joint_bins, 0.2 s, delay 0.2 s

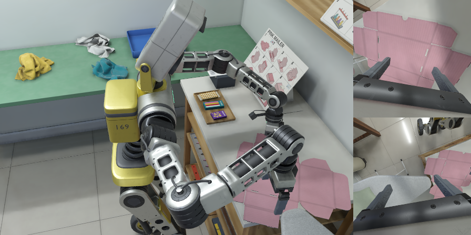R joints 152 75 -131 105 -72 105 -154, 360 -401 326, 0 0 -100, 0 100 0, 110. L joints 84 12 -97 66 100 -72 29, 510 -3 98, -7 -24 -97, 37 89 -24, 110. Torso joints 426. Base. Camera 33 -965 1121, 7 75 -66, 100 -9 0

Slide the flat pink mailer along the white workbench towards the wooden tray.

128 128 128 128 128 128 128 255 128 128 128 128 128 128 128 255 128 128 128 128
